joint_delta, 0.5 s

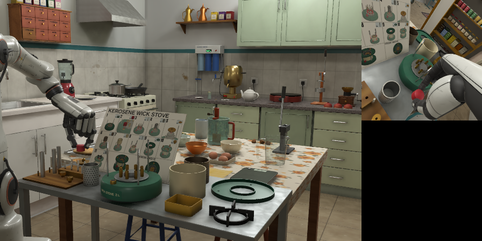R joints -6 -4 109 -67 98 76, 502 -88 179, 3 1 -100, -4 -100 -1, 12, tips 21 43 176, 22 90 178, 9 64 89, -14 60 80, -31 59 72. Torso joints 359. Base. Camera -844 -562 483, 99 8 -15, 8 -100 1

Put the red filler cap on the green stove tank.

R585510468461631522488t501511497i502488497m500499500r500500500l501500501
